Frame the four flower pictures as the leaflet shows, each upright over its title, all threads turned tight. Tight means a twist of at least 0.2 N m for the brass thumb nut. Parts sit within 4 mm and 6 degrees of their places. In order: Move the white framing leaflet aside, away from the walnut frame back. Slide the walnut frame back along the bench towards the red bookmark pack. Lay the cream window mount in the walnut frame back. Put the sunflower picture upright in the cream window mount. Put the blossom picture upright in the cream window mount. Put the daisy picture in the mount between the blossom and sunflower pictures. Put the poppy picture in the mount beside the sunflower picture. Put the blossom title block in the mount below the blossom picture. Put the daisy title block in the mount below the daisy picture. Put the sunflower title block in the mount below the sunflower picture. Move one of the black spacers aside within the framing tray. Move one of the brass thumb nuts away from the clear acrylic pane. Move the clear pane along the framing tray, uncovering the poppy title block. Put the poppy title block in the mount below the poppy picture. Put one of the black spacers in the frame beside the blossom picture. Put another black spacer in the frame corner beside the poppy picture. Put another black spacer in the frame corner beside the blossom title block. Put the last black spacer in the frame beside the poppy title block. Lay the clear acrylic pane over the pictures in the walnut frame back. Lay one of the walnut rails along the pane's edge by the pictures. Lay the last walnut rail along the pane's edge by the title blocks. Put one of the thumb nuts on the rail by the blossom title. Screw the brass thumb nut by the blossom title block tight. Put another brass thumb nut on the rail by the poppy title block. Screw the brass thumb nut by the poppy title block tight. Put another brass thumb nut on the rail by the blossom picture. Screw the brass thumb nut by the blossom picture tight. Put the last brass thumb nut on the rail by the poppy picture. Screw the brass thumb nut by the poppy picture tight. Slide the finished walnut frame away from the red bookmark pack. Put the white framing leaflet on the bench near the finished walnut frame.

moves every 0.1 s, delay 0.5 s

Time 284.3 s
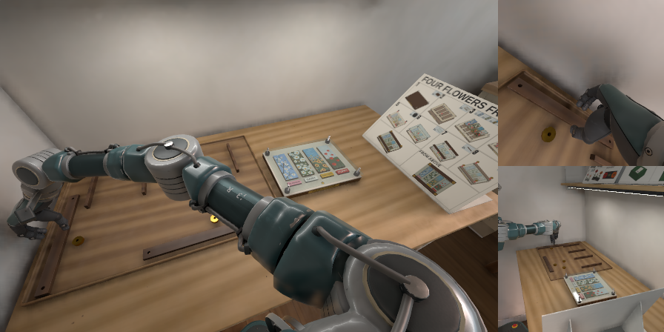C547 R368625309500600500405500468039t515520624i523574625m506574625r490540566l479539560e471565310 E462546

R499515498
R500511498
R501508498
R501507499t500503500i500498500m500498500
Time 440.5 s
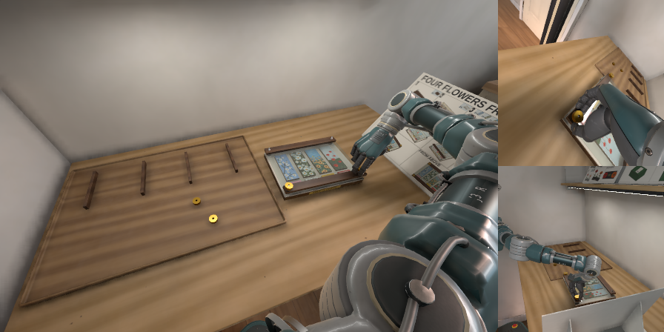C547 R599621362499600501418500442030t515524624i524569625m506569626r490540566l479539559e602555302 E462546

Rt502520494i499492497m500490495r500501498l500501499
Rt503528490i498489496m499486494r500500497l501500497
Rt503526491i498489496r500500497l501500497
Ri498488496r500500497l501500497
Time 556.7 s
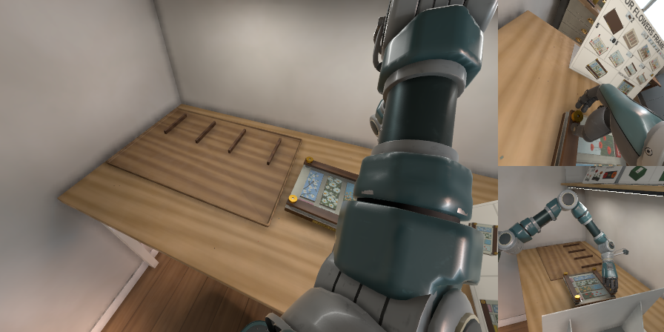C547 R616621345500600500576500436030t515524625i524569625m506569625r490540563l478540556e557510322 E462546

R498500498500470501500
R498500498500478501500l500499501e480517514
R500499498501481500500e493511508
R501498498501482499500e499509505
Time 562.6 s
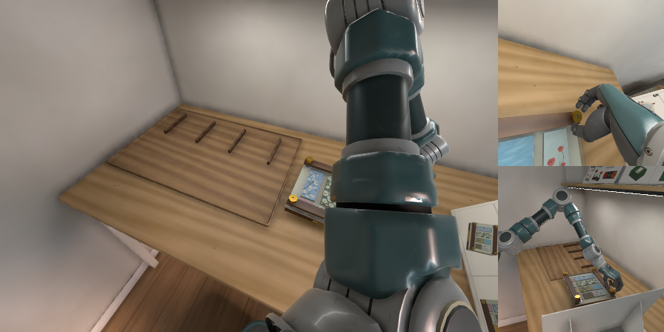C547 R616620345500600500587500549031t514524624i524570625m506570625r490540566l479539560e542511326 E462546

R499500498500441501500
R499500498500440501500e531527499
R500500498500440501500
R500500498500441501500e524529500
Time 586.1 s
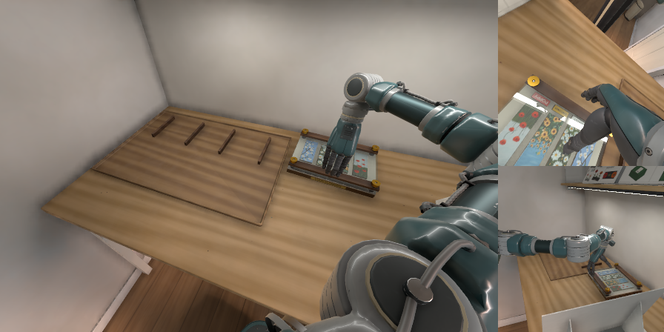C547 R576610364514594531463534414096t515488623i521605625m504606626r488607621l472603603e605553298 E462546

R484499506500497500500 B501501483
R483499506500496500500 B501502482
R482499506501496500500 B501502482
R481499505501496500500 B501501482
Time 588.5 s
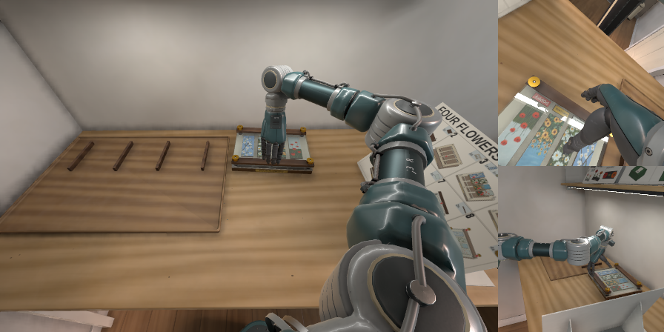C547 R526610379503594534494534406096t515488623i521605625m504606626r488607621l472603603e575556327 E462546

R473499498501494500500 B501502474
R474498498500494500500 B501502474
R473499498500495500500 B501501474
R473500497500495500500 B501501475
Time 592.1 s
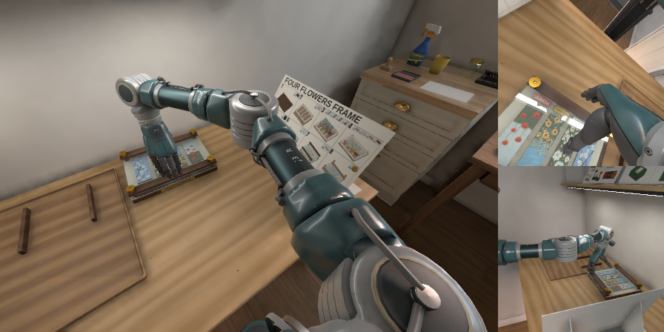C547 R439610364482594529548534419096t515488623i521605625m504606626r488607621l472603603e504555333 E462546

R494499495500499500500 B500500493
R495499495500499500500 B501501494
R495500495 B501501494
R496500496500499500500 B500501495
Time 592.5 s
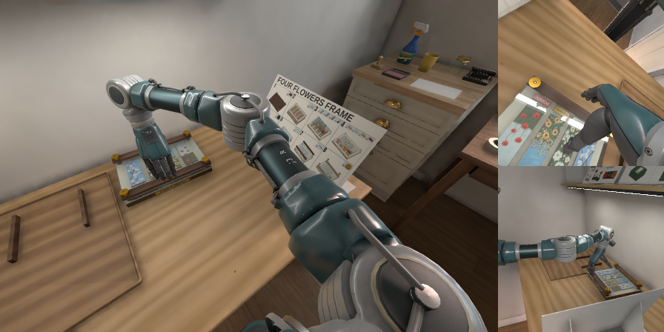C547 R434610361482594528550534421096t515488623i521605625m504606626r488607621l472603603e500555332 E462546

R497499497 B500500496
R498499497500499500500
B500500498
R499500498
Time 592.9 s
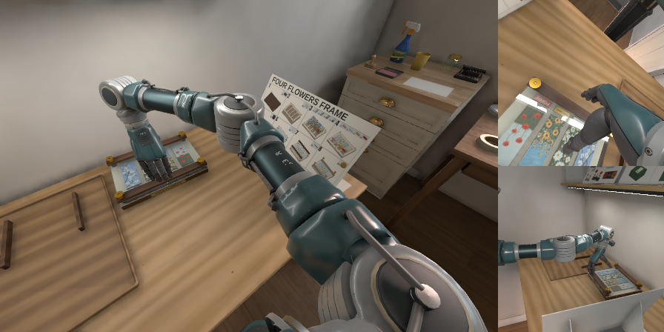C547 R432609360481594528552534422096t515488623i521605625m504606626r488607621l472603603e497555331 E462546

hold
hold
hold
R506495495500510500500
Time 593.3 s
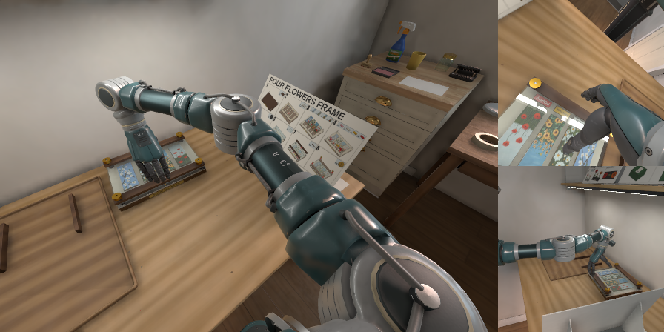C547 R430609359481594528553534422096t515488623i521605625m504606626r488607621l472603603e496555330 E462546

R513489492500521500500t500507501i500497501m500498500r500496500l500497502
R518485490500529500500t500512502i500491501m500492500r500491500l500493504
R521483489500533500500t500515501i500488501m500489500r500487500l500490504
R522481488500537500500t499512500i500490500m500489500r500487500l500490504e535495512
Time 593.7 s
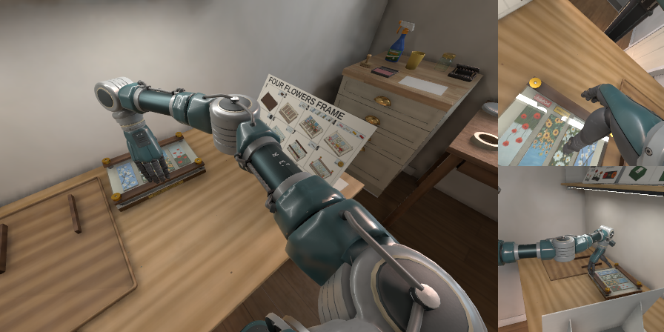C547 R430610359481594528553534422096t515488623i521605625m504606626r488607621l472603603e496555330 E462546

R523480489500539500500t499509499i500491499m500489499r500487500l500489502e537494510
R524479490501540500500t500510500i500491500m500488500r500487500l500489500e538494508
R525479492501540500500t500513500i500490500m500488500r500488500l500491499e538493506
R525478494500540500500t500512500i500489500m500488500r500488500l499497499e537491504
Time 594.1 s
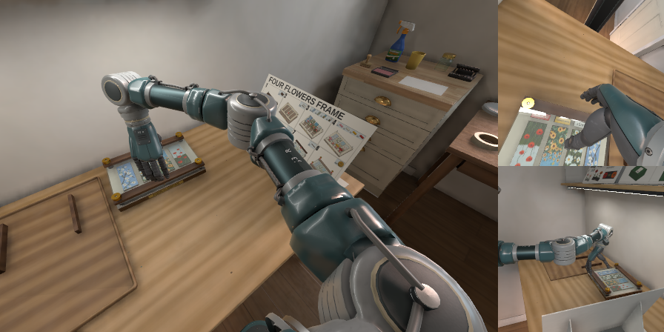C547 R436605356491594533526534410086t516497625i521597626m504600626r488600621l472597606e503555333 E462546

R525477496500541500500t500503500i500490500m500489500r500495500l499496500e535491502
R525477498500541500500t501506499i500496500m500497500r500497500l500498500e535490500
R526478500500540499500t500499500i500498500m500499500r500498500l500497500
R527476502501540499500t500505499i500495499m500498499
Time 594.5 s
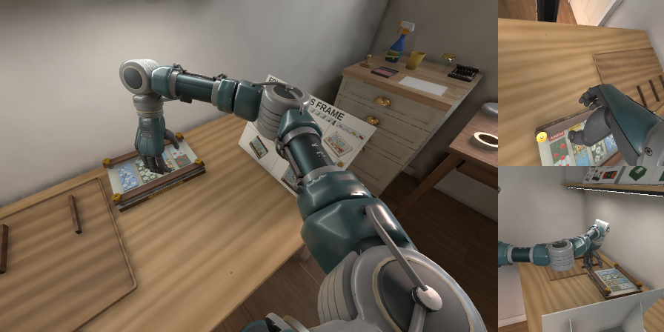C547 R447597352510594534472535411058t515511625i521584626m504585625r488582621l473580609e519553337 E462546

R527476504501540499500t501516497i500488498m500493499
R528476506500540499500t500502500i500498500m500499500
R529476508500540498500t500495501i500504501m500500501e528489493
R531476510500540498500e527488492
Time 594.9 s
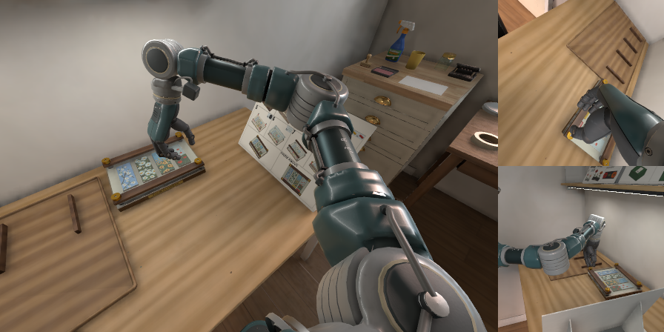C547 R457588351526593524431536437039t515520624i521574626m504574625r488575621l472576609e536548338 E462546

R532475512500540498500
R533475514500540498500
R534475515500540498500
R537476516499540498500
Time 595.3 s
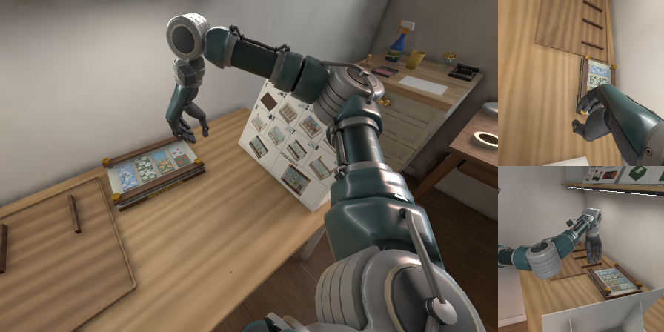C547 R469578353536593506408537486023t516530623i521566625m504571625r488573621l472575609e549545336 E462546

R539476518499539498500
R540477519499539499500e516494492
R542477520499540499500e515493492
R545479521498540499500e513496493
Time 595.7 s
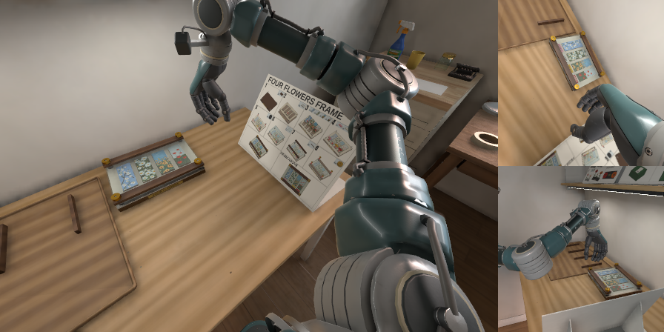C547 R485567358534592481420539546035t515522624i521572626m504572626r488573621l472575609e559540333 E462546

R546481522498539499500e510495494
R548486523498539499500e511495493
R550490524498540499500e512491491
R552496526498540500500e513491490
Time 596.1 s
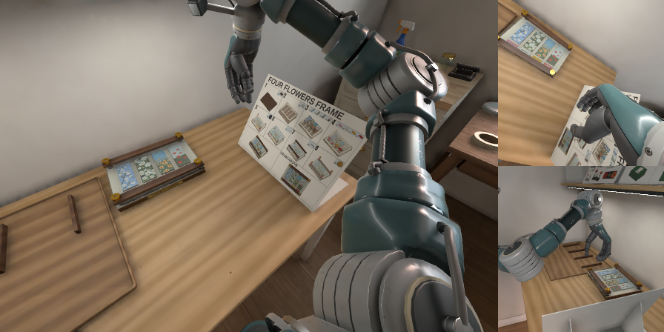C547 R501557366518591463460541582035t515521624i521572626m504572626r488573621l472575609e567538329 E462546

R552503526498538501500e511494492
R549513525498534501500e509502495
R545520524499530500500e508507496
R538523520499524500500
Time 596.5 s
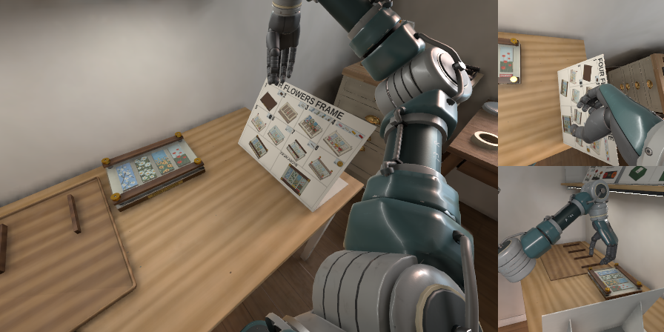C547 R520550376493589455512545588035t515521624i521572626m504572626r488573621l472575609e573536326 E462546

R530522516500517500500
R523519512500511500500
R517514508500507500500
R510508504
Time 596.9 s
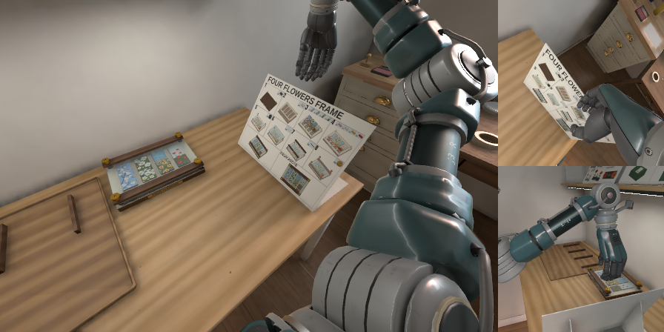C547 R541553387469587462555549568035t515521624i521572626m504572626r488573621l472575609e577534323 E462546

hold
hold
hold
hold
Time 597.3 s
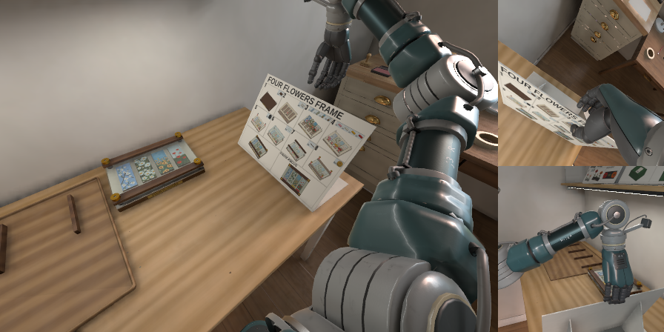C547 R553562395460586469569550552035t515521624i521572626m504572626r488573621l472575609e579537322 E462546

hold
R500499497
hold
hold
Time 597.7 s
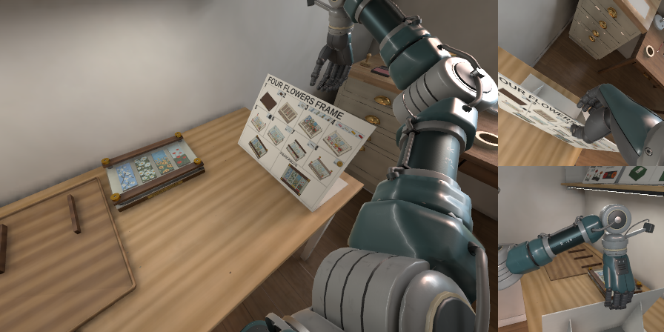C547 R554563396460587470570550551035t515521624i521572626m504572626r488573621l472575609e580538322 E462546

hold
R495507497
R491515495
R489519494
R489519494500501500500t500503500i500496500m500497500r500498500l500497500
R490519493t500505500i500494500m500494500r500496500l500494500
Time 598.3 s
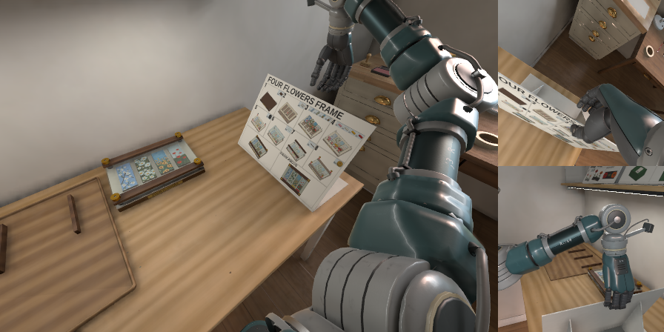C547 R555563395460587470570550552035t515521624i521572626m504572626r488573621l472575609e580538322 E462546

R491518492i500493500r500496500
R494511494t500504500i500493500m500494500r500496500l500495500
Rt500504500i500493500m500494500r500496500l500495500
Rt499504500i500493499m500494499r500496500l500495500
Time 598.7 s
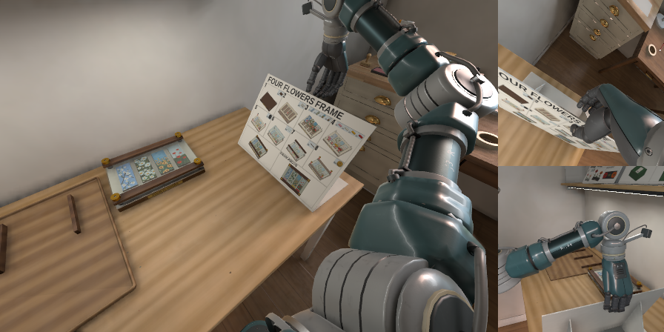C547 R552569394460587470570550552035t515521624i521572626m504572626r488573621l472575609e582540321 E462546

Rt499504500i500493499m500494499r500496500l500495500
R500499498t500504500i500494500m500495500r500496500l500495500
Rt500504500m500496500r500496500l500495500
Rt500504500i500495500m500495500r500496500l500495500
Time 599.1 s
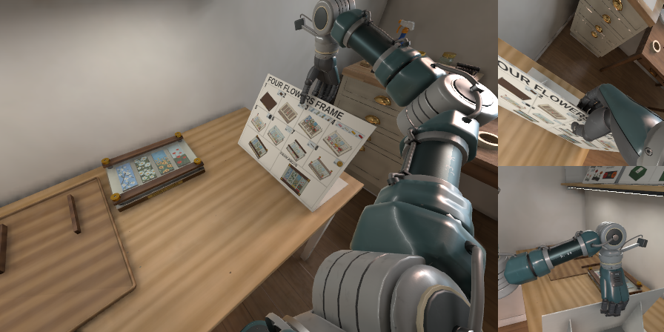C547 R548576392460587470570550551023t516526624i521564626m504565626r488568621l472569609e584543320 E462546

R495496495502500498500t500504500i500499499m500495500r500496500l500495500
R487490489504500495500t500505500m500495500r500496500l500495500
R480485483506500492500t500505500r500496500l500496500
R475484480508500490500t500505500m500500499r500495500
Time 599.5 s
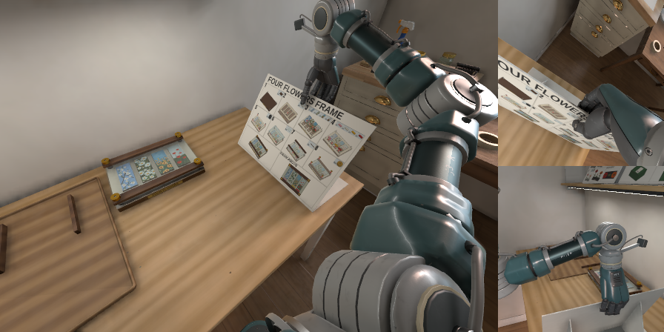C547 R548576392460587470570550551010t515531624i521556625m504558625r488563621l472562609e584543320 E462546

R474483480508500490500t501507497i500497499m500496498r500492500l500496500e496493502
R476482482507499490500t502515494i500492497m500493496r500493500l500496500e493488503
R483480487505500493500t502521491i499489496m501491496r500496498l501498499e493490503
R493479493502500497500t502521491r501496498l501499500e494492503
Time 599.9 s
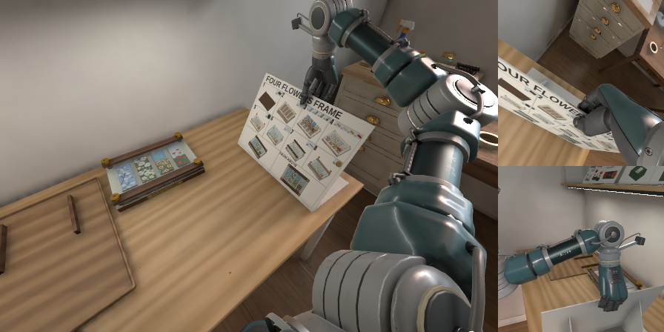C547 R546574391463589473572546552002t515536624i521554625m504553626r488558621l472556609e584543320 E462546

R499482497i499488495e496492501
R501490498r500499500e498494500
hold
hold
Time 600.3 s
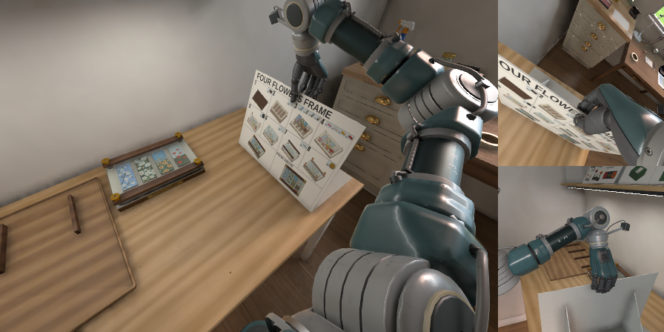C547 R536568384477596483577529557000t515539624i521553625m504552626r487551622l472551609e583540320 E462546

hold
R500490498e499493499
R500481498e497486498
R499474498e495479497
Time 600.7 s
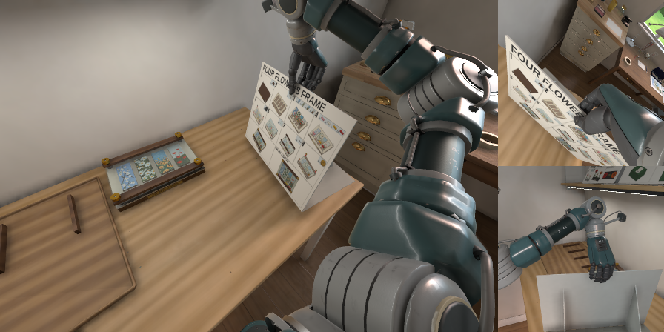C547 R535561382479597485578526557000t516540624i520554625m505551625r488549621l473550609e581537321 E462546

R498474497500499500500t500519492r501498499l500499500e495480497
R491479491500493500500e497486497
R482488484500486500500e500494498
R476494478500480500500e502498498
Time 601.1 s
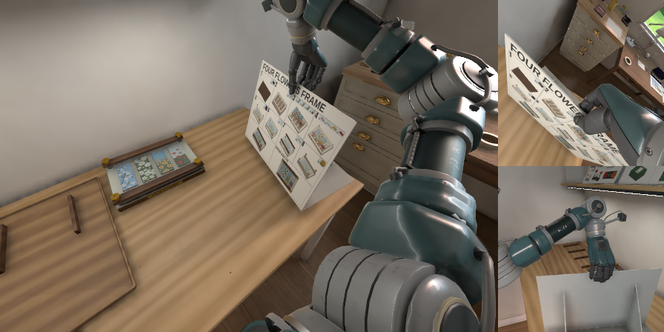C547 R535561382479597485578526557000t516540624i520554625m505551625r488549621l473550609e581536321 E462546

R473497476500478500500
R472499475499477500500
R471499475499477500500
R472499475500477500500
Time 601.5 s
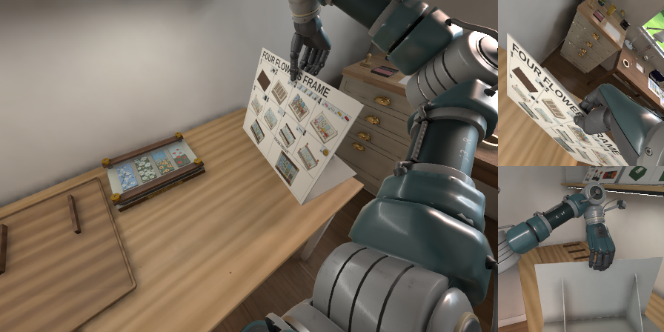C547 R533551381480597484575526560000t516540624i520554625m505551625r488548621l473550609e579528319 E462546

R472499475500477501500
R472498475499477501500
R472498475499477500500e496495501
R471498475500477500500e495494501
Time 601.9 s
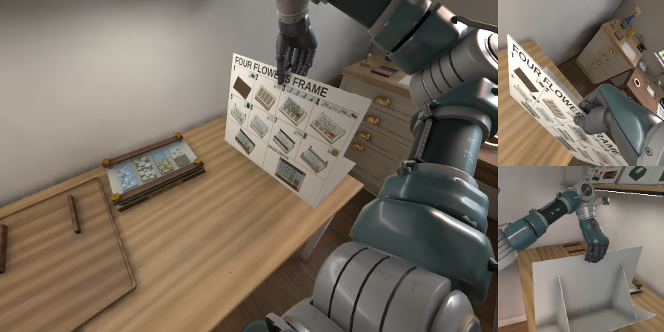C547 R522550372486597479553525581000t516540624i520554625m505551625r488548620l473549609e580528319 E462546

R472499475500478500500e495495501
R472499475500478500500e494495502
R472498475499477501500e493496503
R472498475499477501500e491495503
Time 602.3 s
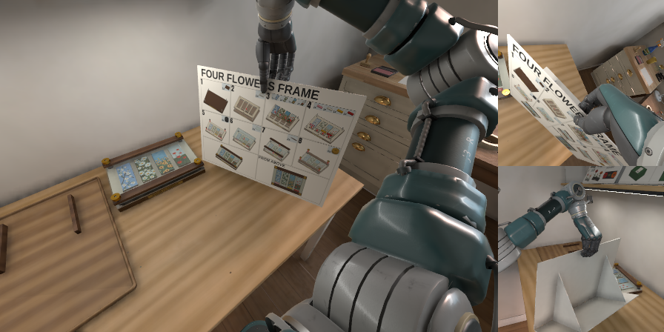C547 R510550362494597475523526594000t516540624i520554625m505551625r488548620l473549609e578527320 E462546

R472499475500477500500e490494503
R472499474500477500500e488494504
R472499474500478500500e487494505
R472499474499478501500t499519492i500487495m499494497l500499500e486494505
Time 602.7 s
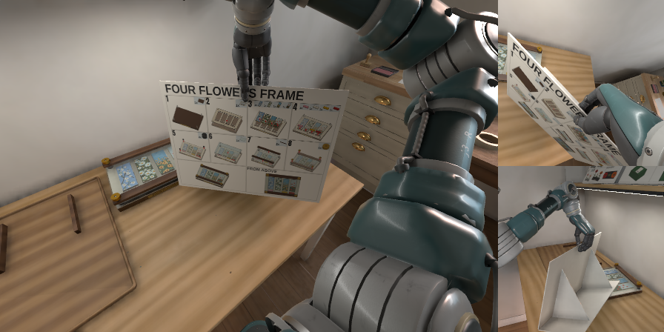C547 R499550352503597475491525596000t516540624i520554625m505551625r488548621l473549609e575524320 E462546

R473500476499478501500e486495504
R481508482500484500500
R489517488500491500500
R496522494500496501500
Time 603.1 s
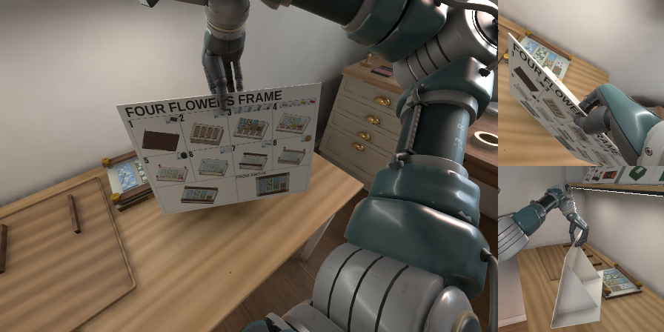C547 R488550343511597477462526589000t516540624i520554625m505551625r488548620l473549609e570521322 E462546

R499523497
R500520499500500500500
R500515498
R499508498
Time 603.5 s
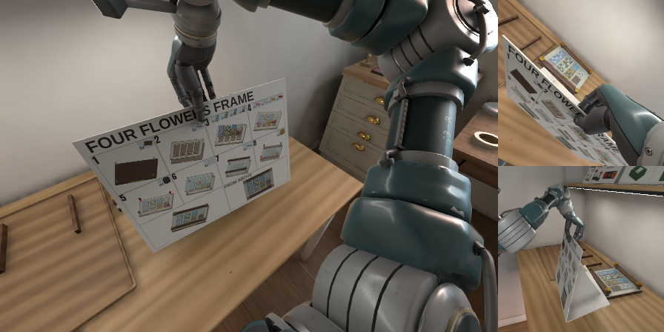C547 R477551332518597481434526571000t516540624i521553625m503551625r488549621l473548609e565518324 E462546

hold
hold
hold
R500505499
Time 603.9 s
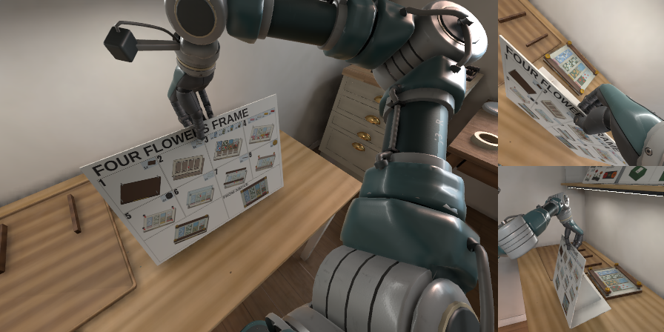C547 R475561331518597482432526568000t516540624i521553625m503551625r488549621l473548609e565522325 E462546

R499512500t499519492m501495498
R495514504498500498500
R489512509496500496500e485497505
R482511515493500493500e473493508
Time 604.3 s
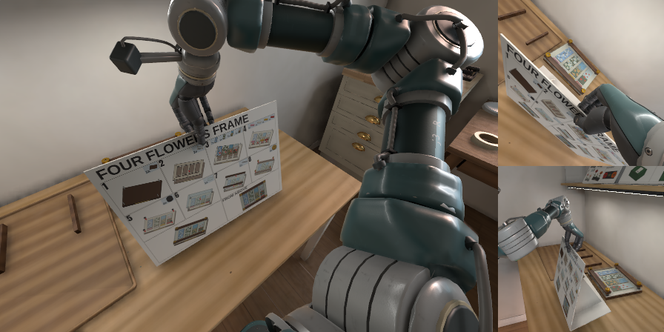C547 R475564331518597482432526568000t516540624i521553625m503551625r488549621l473548609e565523326 E462546

R479512519491500491500e465495510
R479513519492500491500
R482512516493500492500
R488509510495500495500
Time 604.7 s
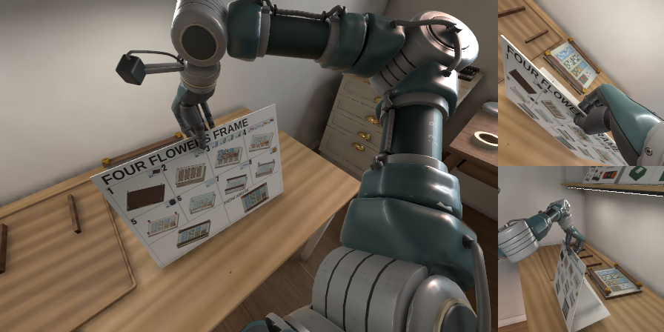C547 R474568332519596481432527568000t515540624i521553625m503551626r488549621l473548609e564525327 E462546

R493506506498500497500t499514494i499491496m501496497
Rt500506498i500498499m500499499r500499500
R499503500500500499500t500501500i500502501m500502501r500501500l500501500
Rt500501500i500503501m500503501r500503500l500502500
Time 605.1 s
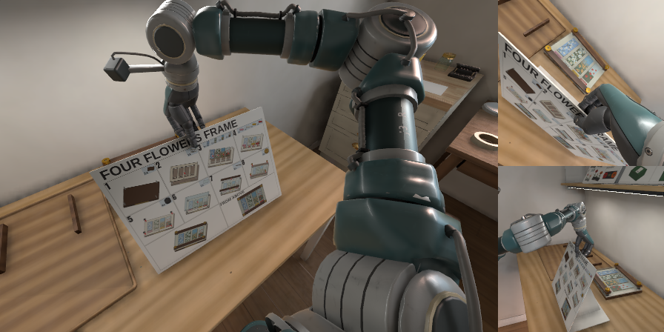C547 R468573339529591471435541564000t515540624i521553625m503551626r488549621l473548609e551523331 E462546

Rt500501499i500504500m500503500r500504500l500503500
Rt500500499m500503500r500504501l500503500
Rt500497499i500506500m500507500r500508501l500506500
Rt500495499i500507500m500509500r500509500l500510500
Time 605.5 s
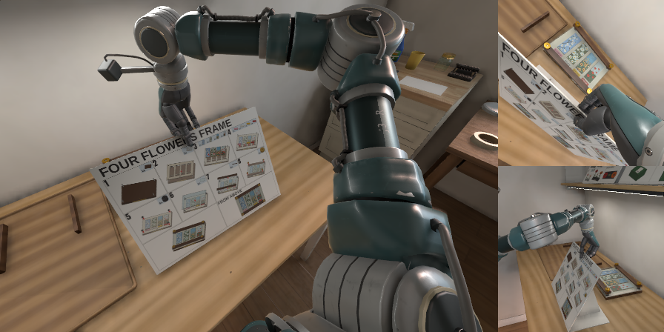C547 R463575343535587465439550561000t515537624i520551624m504550625r488548621l473548609e543523332 E462546

Rt500495500r499508500l499510500
Rt500497500l499508500
R499497499t500498501i500504501m500504500r499505500l499507500
R496489502t500493500i500509501m500508500r500509500l500509500
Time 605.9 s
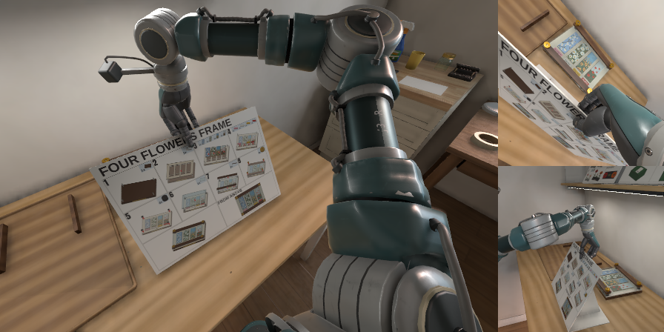C547 R464576343536586465439550561005t515534625i521555625m504553625r488552621l473551609e543523332 E462546

R492480506t500493500i500509500m500509500r500510500l500510500
R489473509
R488471510e483488496
R492480506t500499500
